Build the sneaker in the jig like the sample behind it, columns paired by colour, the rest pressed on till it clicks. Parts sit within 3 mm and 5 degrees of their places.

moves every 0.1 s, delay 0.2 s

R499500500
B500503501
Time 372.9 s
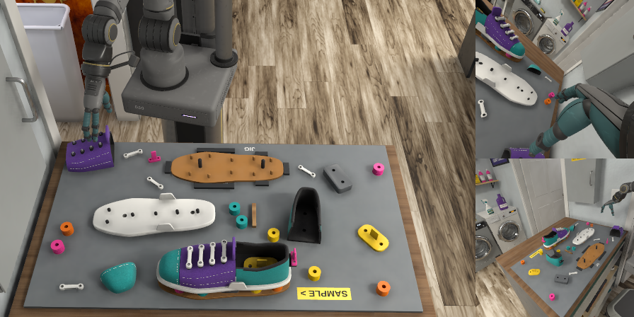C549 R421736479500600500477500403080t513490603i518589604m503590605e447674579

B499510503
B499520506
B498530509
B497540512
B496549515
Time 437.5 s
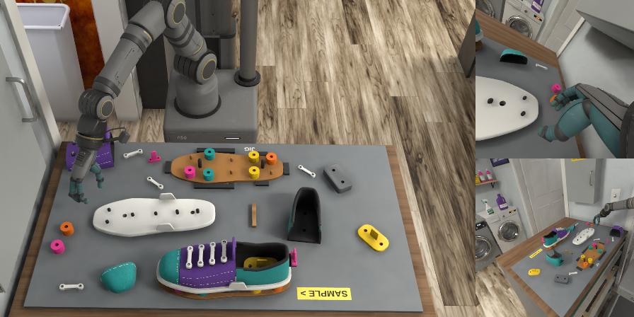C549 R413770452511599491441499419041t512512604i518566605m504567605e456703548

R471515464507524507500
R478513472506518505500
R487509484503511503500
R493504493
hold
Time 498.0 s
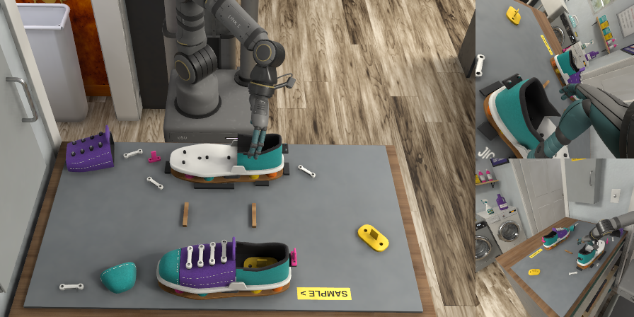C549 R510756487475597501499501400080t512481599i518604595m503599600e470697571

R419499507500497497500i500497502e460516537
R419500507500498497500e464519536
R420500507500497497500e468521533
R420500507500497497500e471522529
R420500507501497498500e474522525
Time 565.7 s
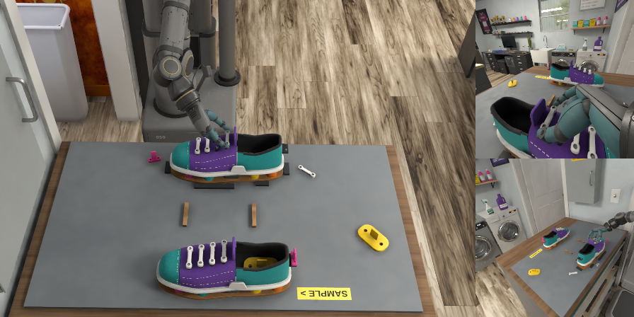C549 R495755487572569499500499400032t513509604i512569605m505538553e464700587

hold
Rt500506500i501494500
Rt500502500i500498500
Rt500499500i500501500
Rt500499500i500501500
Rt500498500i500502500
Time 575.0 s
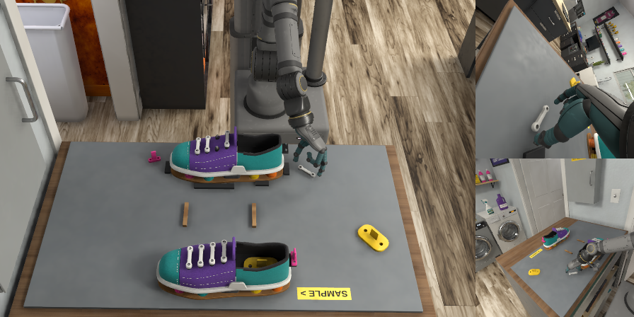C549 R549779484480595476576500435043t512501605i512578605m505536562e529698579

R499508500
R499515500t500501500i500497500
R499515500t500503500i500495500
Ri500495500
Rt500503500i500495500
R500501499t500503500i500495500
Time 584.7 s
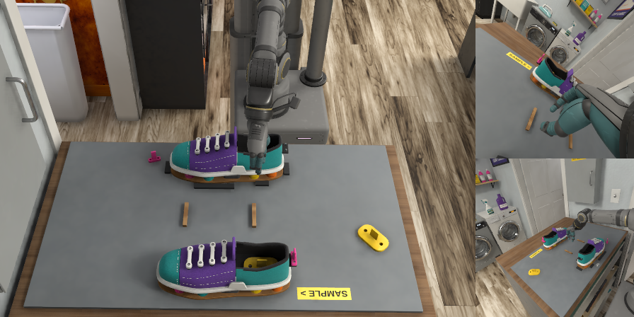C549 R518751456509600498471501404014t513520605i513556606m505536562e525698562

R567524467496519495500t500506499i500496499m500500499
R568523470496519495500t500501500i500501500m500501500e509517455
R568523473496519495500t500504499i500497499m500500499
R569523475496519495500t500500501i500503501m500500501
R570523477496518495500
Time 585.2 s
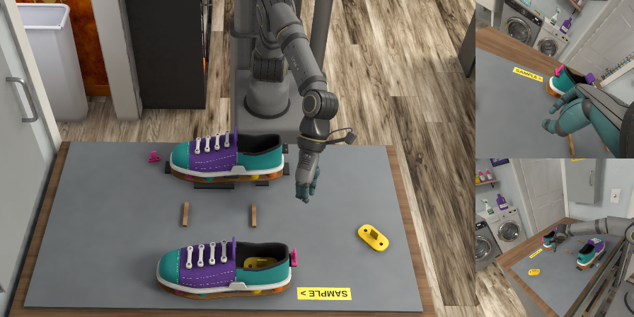C549 R547761442515599492447501415007t513524604i513551605m505536562e526703545

R569523480495518496500
R565522484495517496500
R555519488496514497500
R542515491497510497500
R525509495498506498500
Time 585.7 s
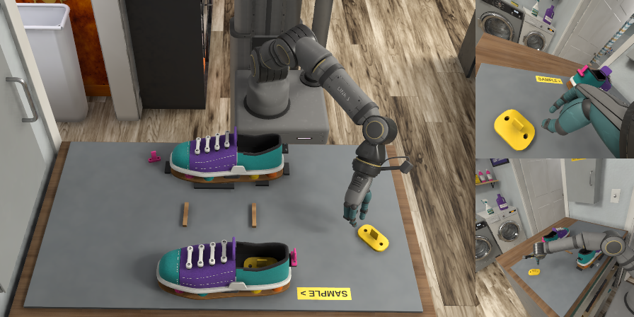C549 R575770433517597482427500432008t513525605i513554606m505536562e539715527

hold
hold
hold
hold
hold
hold
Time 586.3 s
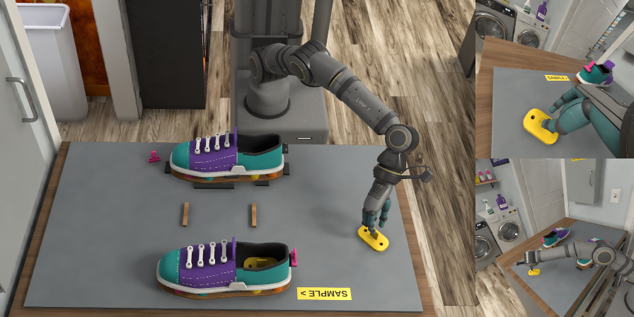C549 R584773431518596479422500437008t513525605i513554606m505536562e548724523

R498499500
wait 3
R499508500
R498515500t500505500i500497500
R498515500t500507500i500495500
R498509501500500501500i500494500
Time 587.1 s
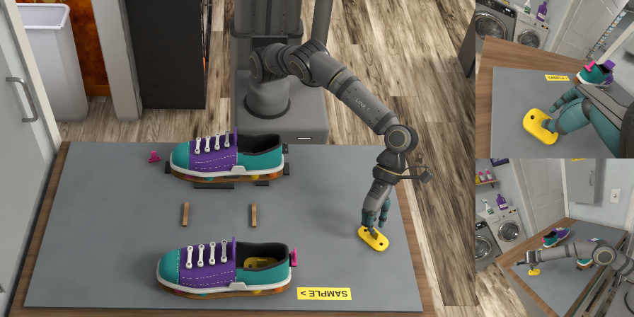C549 R584774431518596479422500437007t513525605i513554606m505536562e548723523

R499502500t500507500i501494500
Rt500506500i501494500
Rt500506499i501494499
R499498500t500504498
R499489501t500508497i501492497m500500498
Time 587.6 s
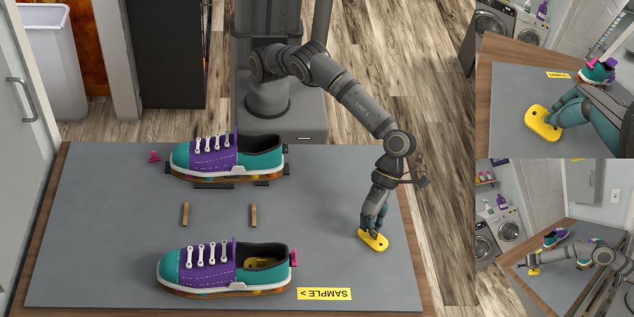C549 R584777431517596478422500437000t513533605i514547606m505536562e548724522

R495478503500498499500t501509496i501491496m500500497
R483468512500494499500t501510497
R468465523500489500500m500500497
R454466535500484500500t501509497m500500497
R446467542500481500500
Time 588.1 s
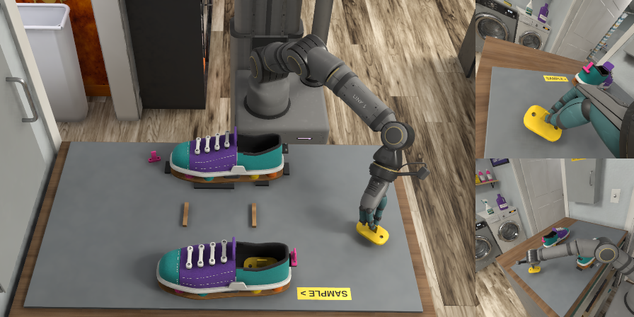C549 R581771433518596479425500434000t513534605i514545605m505536560e546721524

R442468545500480500500
R441469546501480500500m500500497
R441469545501480500500
R441469545501479500500
R441469544500479500500m500501498
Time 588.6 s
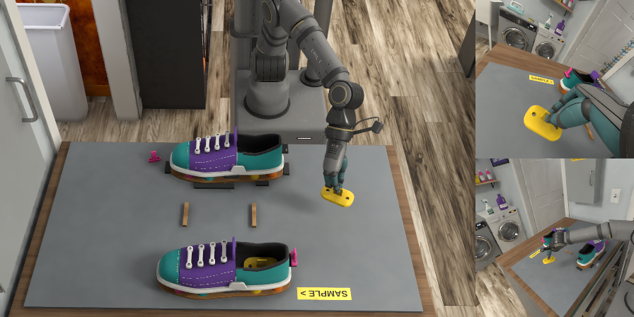C549 R559757451523596484445500416000t513535604i514545605m505536556e530701549

R441469544500479500500
R440472544501479500500
R440476545501478500500
R441482544501478500500
R445486542500479500500
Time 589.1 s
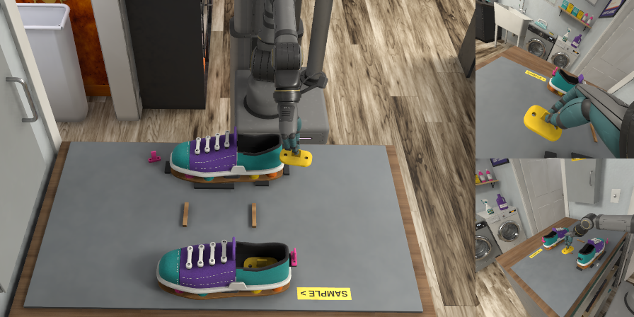C549 R534745470526596492472499404000t513535604i514545605m506537554e529698576

R454491535501483500500
R465495526501487500500
R480498515501492500500
R490500506
hold
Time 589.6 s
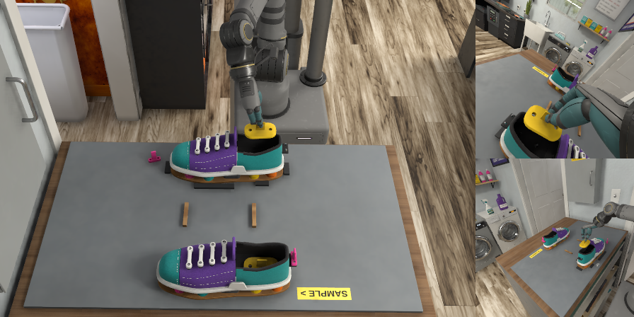C549 R515740486527596498497499400000t513535604i514545605m506538553e527700586

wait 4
R500500499
hold
hold
R500501499499503500500
R501502500498505500500
R501502500498508501500
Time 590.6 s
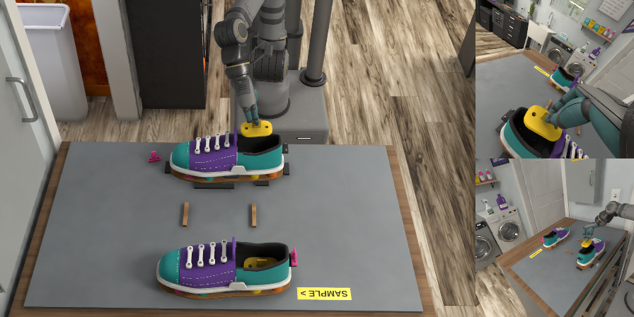C549 R514740486527596499499500400000t513535604i514545605m506538553e526700586

R501503501497508501500
R500507500
R500512500499503500500
R499517499
R499521499
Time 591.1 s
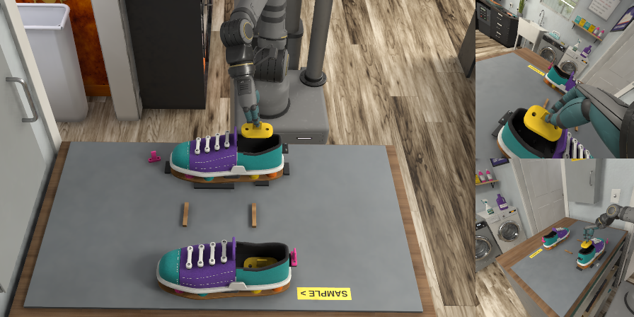C549 R514742487526596493489496401000t513535604i514545605m506538553e528701589

R500525499
R500528499
R500529499
R500529500
R504525500
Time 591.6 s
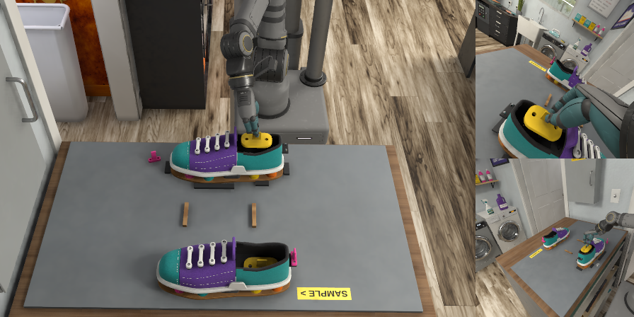C549 R514752487526596493489496401000t513535604i514545605m506538553e527700589

R507522500
R507518499
R504517499
R501514499
R500511499
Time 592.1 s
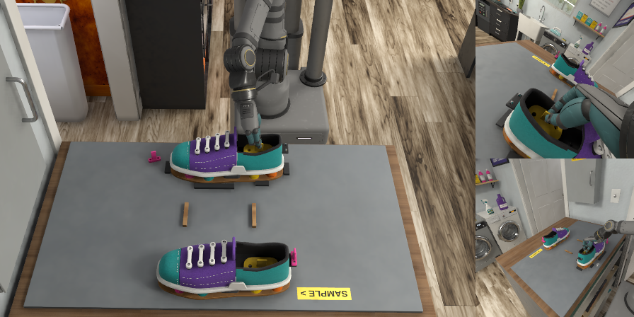C549 R516762487526596493489496401000t513535604i514545605m506538553e527700589

R500507500
R500504499501500500500
hold
hold
hold
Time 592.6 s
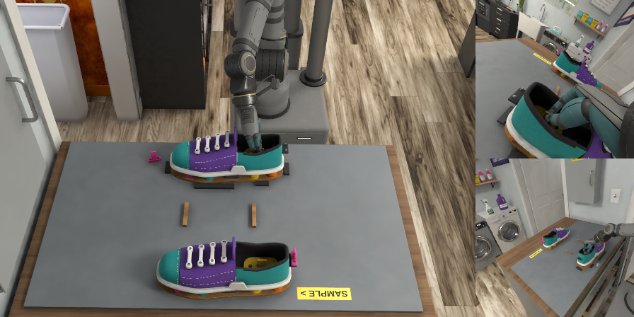C549 R516765487526596494489497401000t512535604i514545605m506538553e526700588

Rt503517493i503484493
Rt505527486i506474486m500500501
R500501499t506532481i507468480
Rt506532481m500500499
R500502500
hold
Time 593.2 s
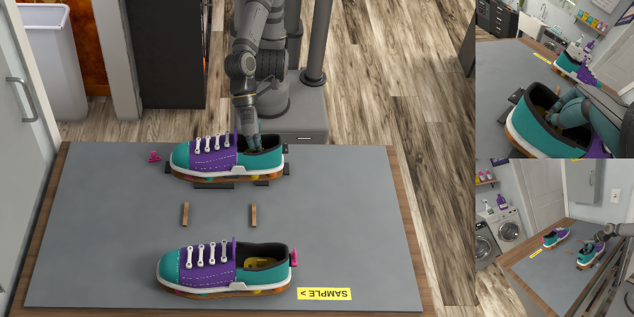C549 R516765487526596494489497401000t513536604i514544605m506537554e526700587

hold
R500501499
hold
hold
R500504499
R501506499
R501507499
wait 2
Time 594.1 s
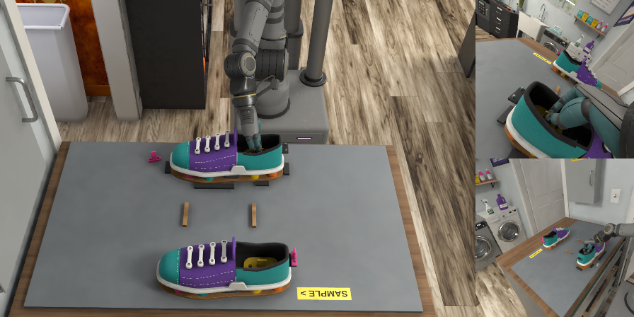C549 R516766487526596494489497401000t513536604i514544605m506538553e526700587

hold
R501507499
R501508499
hold
hold
R501509499
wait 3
R502510499
R502511499
hold
hold
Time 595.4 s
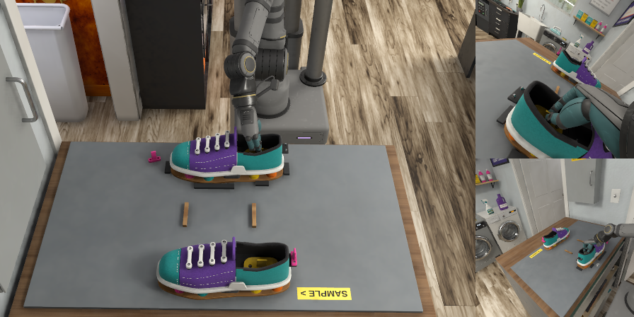C549 R516766487526596493488496401000t513536604i514544605m506538553e526700587

hold
hold
R501505499
R501501499
R501500499
hold
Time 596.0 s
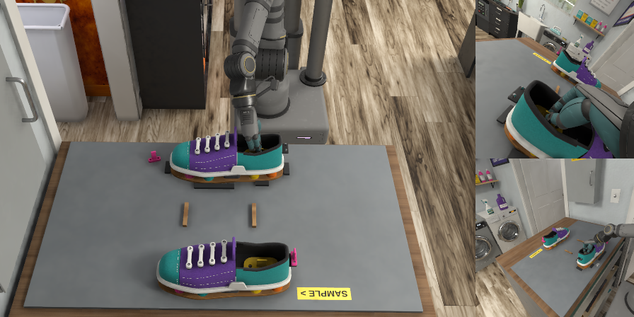C549 R516766487526596493489496401000t513536604i514544605m506538553e526700587

hold
hold
R500500499
R500498499
hold
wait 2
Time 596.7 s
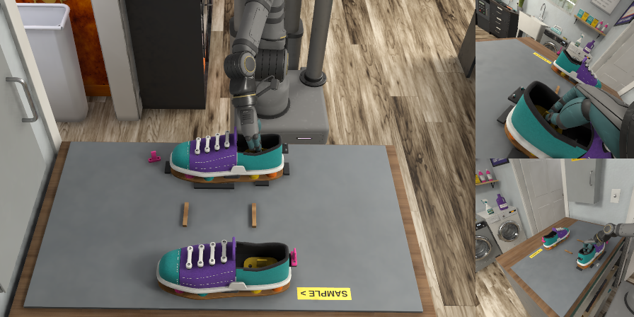C549 R516766487526596494489497401000t512536604i514544605m506538553e526700587

R500500499t502517492i503483492
Rt501500500i500499500
R500499499t500499500i500501500
R500497499t500499500i499502500
R500492499t500499499i500502499
R500486500t501498499i500502499
R500481500t501494500i500505500m500499504
R500479500
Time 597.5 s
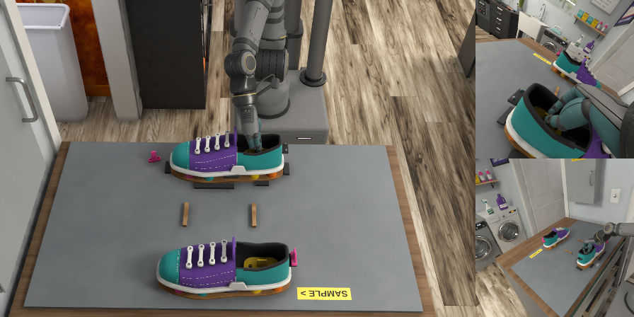C549 R516764486526596494489497401000t512532604i514547605m506538553e526700587

R499480499m500499507
R499483499t500499500i499501500
Rm500500504
R500495499
Rm500500502
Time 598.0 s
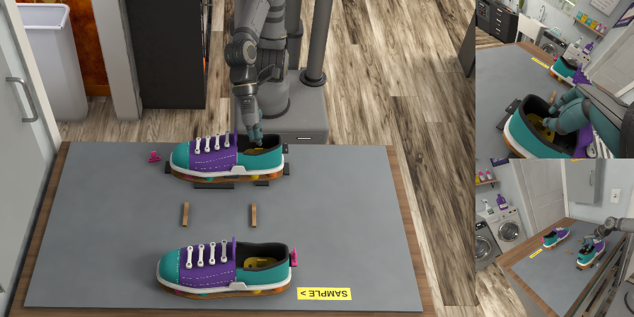C549 R516756487526596494489497401004t513527604i513551605m506536560e527700589

hold
hold
R493486500500499500500t500498500i500502500
R484473501501498501500
R465466503501494504500
R447473504501491506500
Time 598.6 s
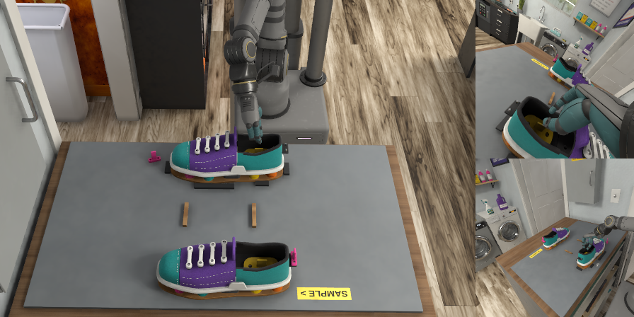C549 R515753487526596494489497401005t513527604i513552605m506536562e527700589

R432489506501489508500
R424505506501488508500
R423521507501488509500
R424532507501488509500
R425538507500488509500
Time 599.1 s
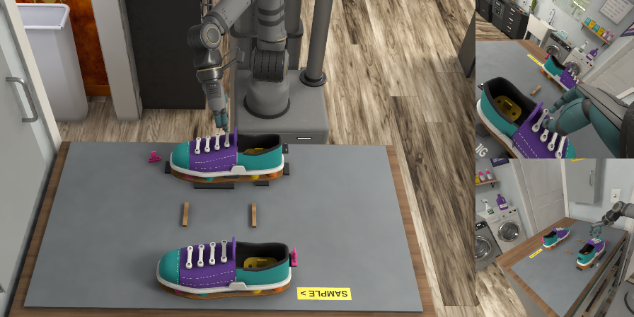C549 R491747489518598499503498400006t513525604i513553605m506536562e524699582

R426540507500488509500
R428541507499489509500
R433542507499489509500
R445539506499491508500
R459533504499493506500
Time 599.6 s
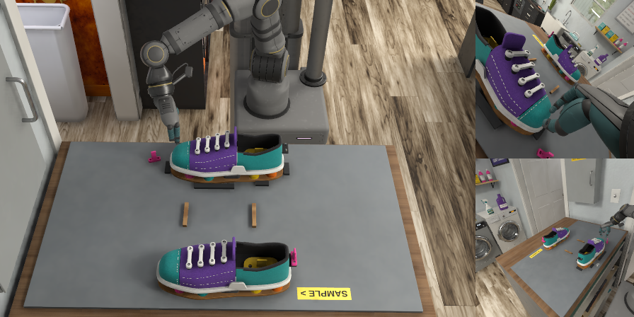C549 R460762492507600501520500402006t513525604i513553605m506536562e517700557

R477521502
hold
hold
hold
hold
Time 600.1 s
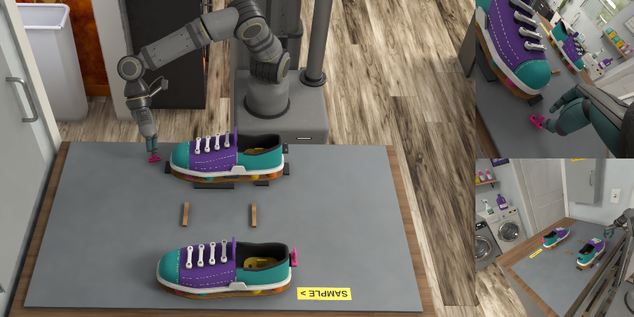C549 R446773494500600500528500404006t513525604i513553605m506536562e507706544

hold
R500499500
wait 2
R501507500
R501513500t500502500i500498500
R501513500t500505500i500495500
R500508500
Rt500504500i501495500
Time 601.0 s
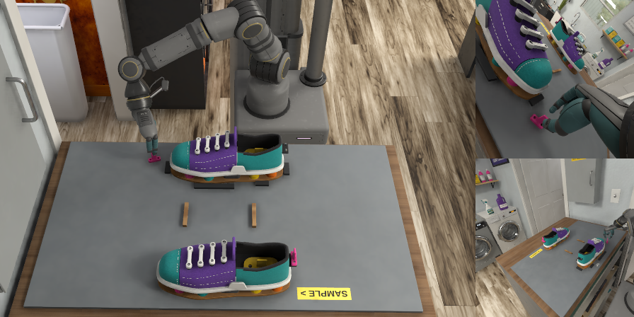C549 R447775494500600500527500404006t513526604i513553605m506536562e507707544

Rt500504500i501495500
Rt500504500i501495500
Rt500504500i501495499
Rt500501499i500498499
Rt501505498i501494498m500500499
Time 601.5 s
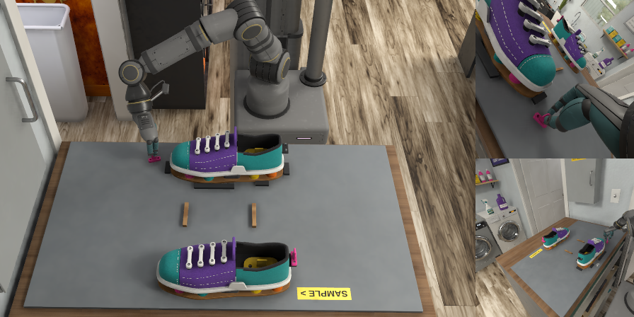C549 R447777494500600500527500404000t513531604i514546606m506536562e507707543

Rt501507497i501493497m500500497
R500498500i501493498
R501488499500501500500m500500497
R503474498500502500500m500500497
R510456493500506500500
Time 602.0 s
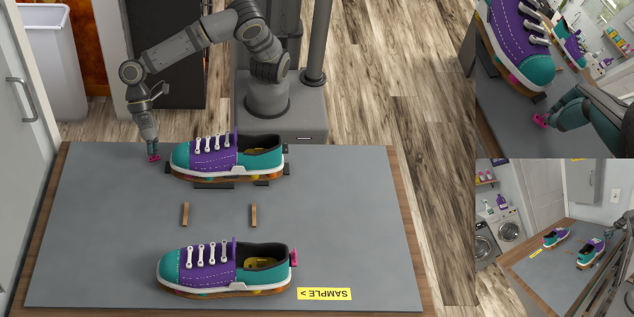C549 R447777494500600500527500404000t513532604i514545605m506536560e507707543

R518444488500512500500m500500497
R532445481501520500500
R545452476501528500500
R556463473501535500500
R561469473500539500500m500501499
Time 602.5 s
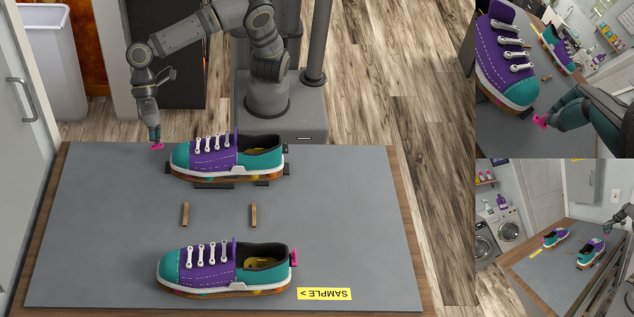C549 R452760491500600500516500401000t513533604i514545606m506536556e514702551

R564472476499540500500
R565472479499540500500
R565472484499541500500
R565473489499541500500
R565479494499542500500
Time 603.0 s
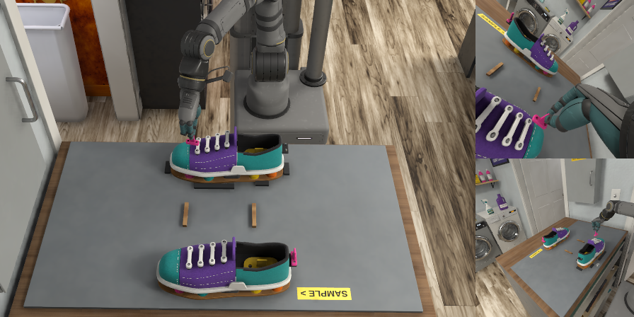C549 R477746481500600501464501407000t513533604i514545606m506537554e522698573

R565486499500542501500
R566496504500542501500
R566503508500542500500
R566510513500541500500
R565515517500539500500
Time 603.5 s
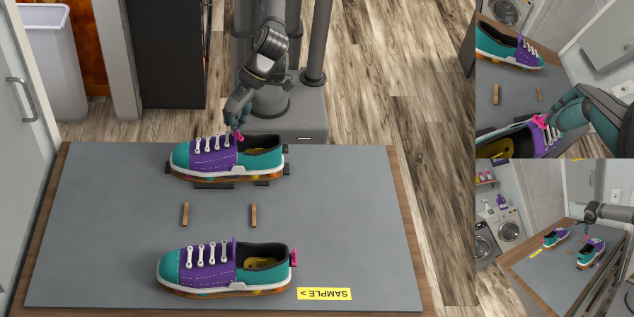C549 R505738479500600501418500443000t513533604i514545606m506537554e526698573

R557518518500534500500
R546520516500528500500
R528525511501519499500
R515527506
R505521502501504499500
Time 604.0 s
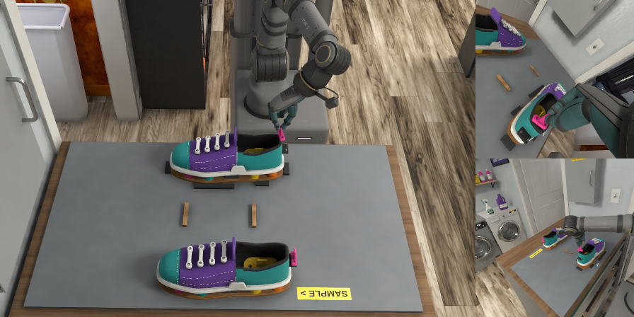C549 R530744485499600500400499492000t513533604i514545606m506537554e529698563

hold
hold
hold
hold
hold
